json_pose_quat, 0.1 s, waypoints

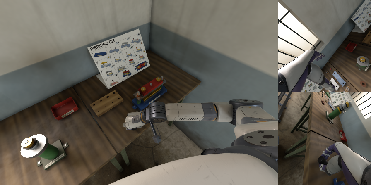R 391 -93 888, 25 -6 -97, 22 98 0, 20, tips 16 28 124, 23 62 125, 6 64 126, -10 43 56, -22 41 51. L 358 515 1380, 0 0 -100, -100 0 0, 96, tips 15 12 123, 21 -106 124, 4 -106 125, -13 -107 122, -28 -104 102. Base. Head -20 51. Camera 122 -26 1518, 60 -22 -77, -35 -94 0
{"right": {"position": [0.391, -0.093, 0.888], "rotation": [0.129, 0.110, 0.985, -0.015], "gripper": 0.020, "thumb": [0.016, 0.028, 0.124], "index": [0.023, 0.062, 0.125], "middle": [0.006, 0.064, 0.126], "ring": [-0.010, 0.043, 0.056], "little": [-0.022, 0.041, 0.051]}, "left": {"position": [0.358, 0.515, 1.380], "rotation": [0.000, 0.707, -0.707, 0.000], "gripper": 0.096, "thumb": [0.015, 0.012, 0.123], "index": [0.021, -0.106, 0.124], "middle": [0.004, -0.106, 0.125], "ring": [-0.013, -0.107, 0.122], "little": [-0.028, -0.104, 0.102]}, "base": [0.000, 0.000, 0.000], "head": [-0.354, 0.883]}

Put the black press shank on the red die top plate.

{"right": {"position": [0.391, -0.093, 0.928], "rotation": [0.130, 0.110, 0.985, -0.015], "gripper": 0.005, "thumb": [0.016, 0.043, 0.120], "index": [0.022, 0.056, 0.123], "middle": [0.006, 0.056, 0.122], "little": [-0.021, 0.040, 0.052]}, "left": {"position": [0.359, 0.515, 1.380]}}
